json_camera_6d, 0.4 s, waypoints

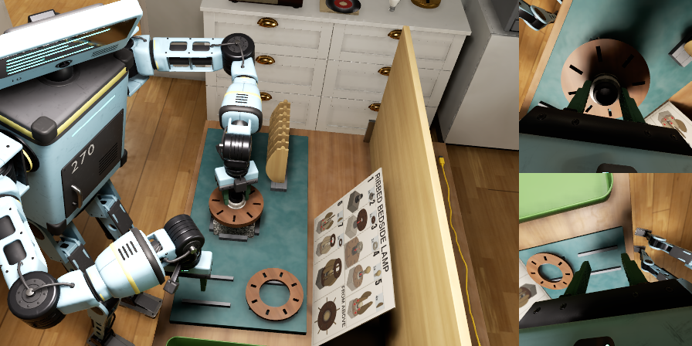R -170 272 1256, -4 66 75, -100 -8 1, 56. L -68 72 1488, -5 67 74, 95 -21 25, 50. Base. Camera 1282, 5 -67 -74
{"right": {"position": [-0.170, 0.272, 1.256], "rotation": [-0.068, 0.747, -0.661, -0.997, -0.077, 0.015], "gripper": 0.056}, "left": {"position": [-0.068, 0.072, 1.488], "rotation": [-0.319, -0.717, 0.620, 0.947, -0.207, 0.248], "gripper": 0.050}, "base": [0.000, 0.000, 0.000]}

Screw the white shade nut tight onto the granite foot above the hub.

{"right": {"position": [-0.170, 0.271, 1.257], "rotation": [-0.068, 0.747, -0.661, -0.997, -0.077, 0.015], "gripper": 0.056}, "left": {"position": [-0.067, 0.073, 1.488], "rotation": [-0.289, -0.723, 0.627, 0.956, -0.184, 0.228], "gripper": 0.061}, "base": [0.000, 0.000, 0.001]}
